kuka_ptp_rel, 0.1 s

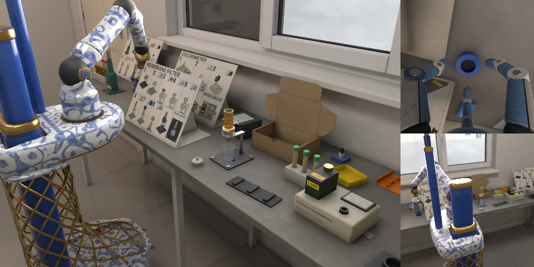R joints -16 52 26 90 -29 46 -26, 493 286 66, 0 -1 -100, 18 98 -1, 76, tips 0 -46 147, 40 23 147, -40 23 146. Torso joints 536. Base. Camera -352 -1303 689, 54 72 -43, 79 -61 -3

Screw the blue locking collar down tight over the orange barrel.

PTP_REL {A1 -0.83, A2 0.91, A3 -0.63, A4 -0.43, A5 -0.70, A6 -0.47, A7 0.27}
GRIP(76.8)
